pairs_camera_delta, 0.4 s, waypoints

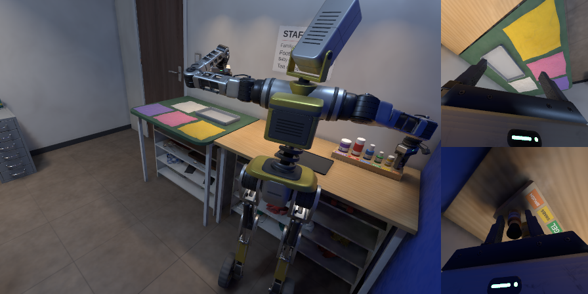R 970 99 1206, -6 88 47, -92 13 -36, 44. L -7 -393 1394, -9 69 72, -99 -2 -10, 110. Base. Camera 1451, 6 -88 -47

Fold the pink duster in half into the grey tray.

R: position x=+1 y=-18 z=-10 grip=-1 | L: position x=+0 y=+0 z=+0 | base forward=+0 left=+0 turn_left=+0.0
